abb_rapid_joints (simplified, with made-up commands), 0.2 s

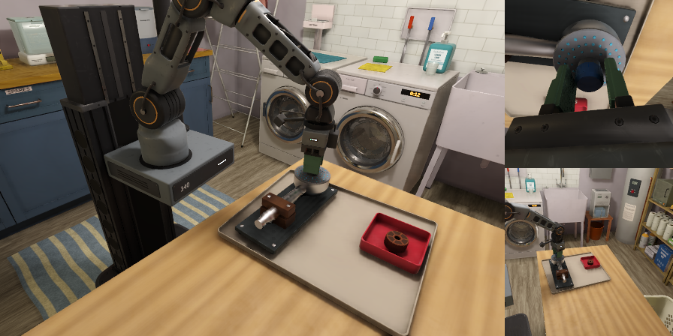R joints -11 23 103 0 53 0, 502 85 105, 1 0 -100, -20 98 0, 38. Torso joints 427. Base. Camera 709 -529 468, -46 73 -52, 84 54 2
MoveAbsJ [-11.0,23.2,103.4,-0.3,53.0,-0.3], v10, fine, tool0;
g_MoveTo 37.6;
Set_torso [426.8];
Set_base [0.0,0.0,0.0];

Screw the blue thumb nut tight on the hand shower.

MoveAbsJ [-11.0,23.2,103.4,-0.3,53.0,-0.2], v10, fine, tool0;
g_MoveTo 23.9;
